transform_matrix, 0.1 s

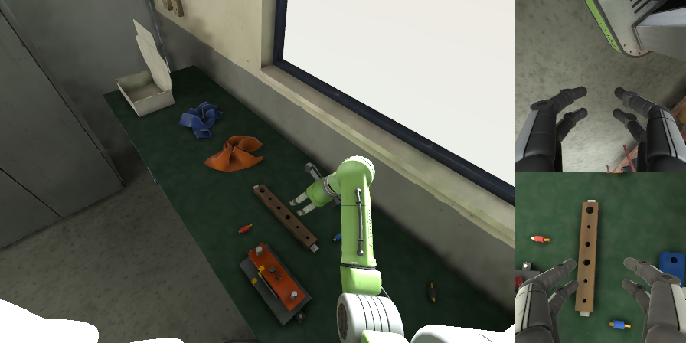R 547 -158 974, 30 30 -91, 66 -75 -3, 70, tips 18 -43 147, 18 43 147, -18 42 147, -18 -43 147. L -23 365 574, -31 -1 -95, -60 -78 20, 39, tips 18 28 147, 18 -28 146, -18 -28 146, -18 28 147. Base. Head 0 50. Camera 107 1 1645, 64 0 -77, 0 -100 0
right matrix: 0.685 0.665 0.299 0.547 0.593 -0.746 0.302 -0.158 0.424 -0.030 -0.905 0.974; gripper: 0.070; thumb: 0.018 -0.043 0.147; index: 0.018 0.043 0.147; middle: -0.018 0.042 0.147; ring: -0.018 -0.043 0.147
left matrix: 0.740 -0.598 -0.308 -0.023 -0.630 -0.776 -0.006 0.365 -0.236 0.199 -0.951 0.574; gripper: 0.039; thumb: 0.018 0.028 0.147; index: 0.018 -0.028 0.146; middle: -0.018 -0.028 0.146; ring: -0.018 0.028 0.147
base: 0.000 0.000 0.000
head: 0.002 0.872

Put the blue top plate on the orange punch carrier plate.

right matrix: 0.738 0.636 0.226 0.568 0.597 -0.771 0.220 -0.198 0.314 -0.027 -0.949 0.960; middle: -0.018 0.043 0.147
left matrix: 0.739 -0.598 -0.310 -0.023 -0.630 -0.777 -0.005 0.365 -0.238 0.199 -0.951 0.574; gripper: 0.040; index: 0.018 -0.028 0.147; middle: -0.018 -0.028 0.147; ring: -0.018 0.028 0.146
